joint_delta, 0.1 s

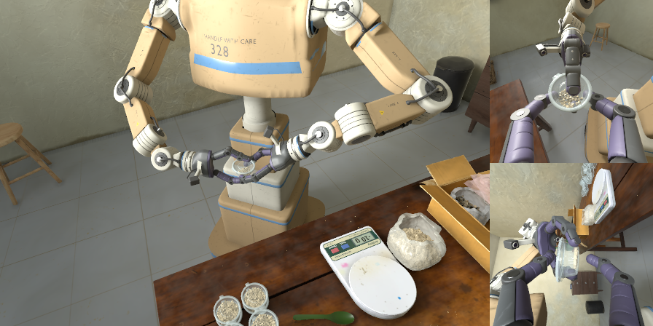R joints 51 12 -80 66 -27 40 -145, 347 112 900, -21 98 -8, 2 -8 -100, 51, tips 0 -36 146, 0 32 146. L joints 31 53 -45 117 -46 2 140, 350 114 900, 19 -84 -51, -98 -22 0, 38, tips 0 27 145, 0 -28 146. Torso joints 497. Camera 897 426 1458, -66 -38 -65, -42 90 -10

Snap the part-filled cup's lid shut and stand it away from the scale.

R500506500504499503500495t500505500i500500500 L531530440506550509511485t500491498i500513497
